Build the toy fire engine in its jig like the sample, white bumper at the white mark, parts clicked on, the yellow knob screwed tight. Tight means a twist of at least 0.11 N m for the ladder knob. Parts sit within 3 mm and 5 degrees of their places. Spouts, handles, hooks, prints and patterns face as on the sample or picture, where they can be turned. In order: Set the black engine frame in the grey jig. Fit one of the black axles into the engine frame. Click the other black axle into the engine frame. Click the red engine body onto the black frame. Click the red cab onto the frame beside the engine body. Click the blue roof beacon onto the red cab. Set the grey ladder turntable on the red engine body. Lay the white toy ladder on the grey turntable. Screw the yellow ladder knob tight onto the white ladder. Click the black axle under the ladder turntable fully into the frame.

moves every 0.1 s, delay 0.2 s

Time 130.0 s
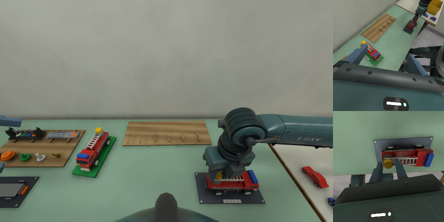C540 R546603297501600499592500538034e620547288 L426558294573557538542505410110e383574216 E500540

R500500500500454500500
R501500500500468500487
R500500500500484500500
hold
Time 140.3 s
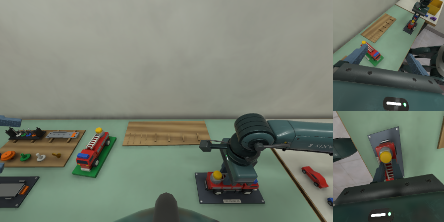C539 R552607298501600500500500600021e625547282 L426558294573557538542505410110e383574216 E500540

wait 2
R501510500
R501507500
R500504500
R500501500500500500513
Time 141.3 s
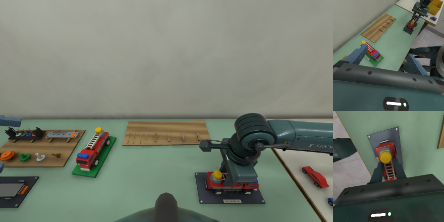C540 R552607298500600500500500600034e625547282 L426558294573557538542505410110e383574216 E500540

hold
R500495500
R500488500
R502479500e502487499
R505474501501500500526
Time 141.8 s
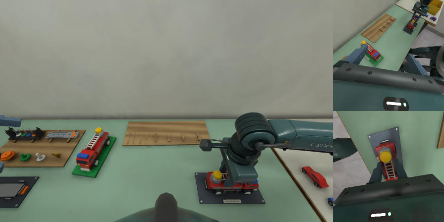C540 R552605298500600500500500600034e625546282 L426558294573557538542505410110e383574216 E500540

R515472505505500499500
R528474508508500497500
R540477512512500495500
R547480515514500494500
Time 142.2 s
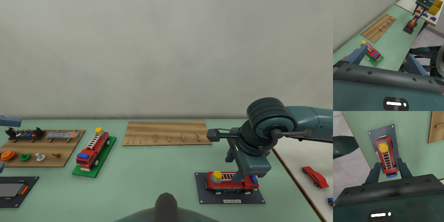C540 R558594299502600507500493600057e630540276 L426558294573557538542505410110e383574216 E500540

R550480516515500493500
R550480516515500493500
R549480516515500493500
R547481514514500494500
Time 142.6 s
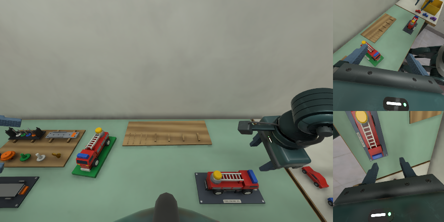C540 R578585306510596527498473596060e638538256 L426558294573557538542505410110e383574216 E500540

R535485510511500495500
R524490507508500496500
R511495504504500498500
hold
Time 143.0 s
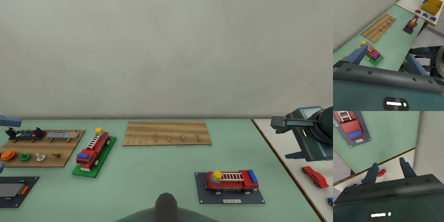C540 R593579311517589543496457590060e641538240 L426558294573557538542505410110e383574216 E500540

R500500500
R500500500
hold
hold
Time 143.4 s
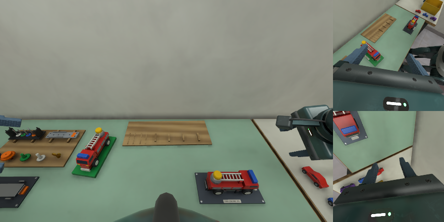C540 R594578311517588544496456590060e641538239 L426558294573557538542505410110e383574216 E500540

hold
hold
hold
hold
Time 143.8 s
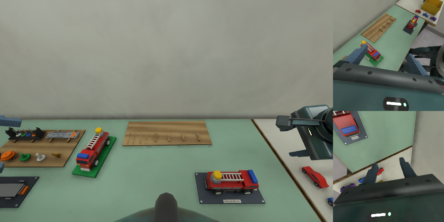C540 R594578311517588544496456590060e641538239 L426558294573557538542505410110e383574216 E500540

hold
hold
hold
hold
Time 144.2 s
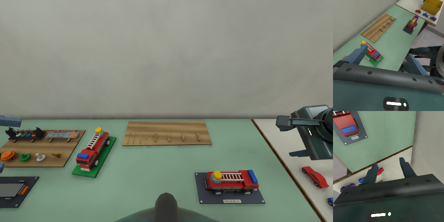C540 R594578311517588544496456590060e641538239 L426558294573557538542505410110e383574216 E500540

done
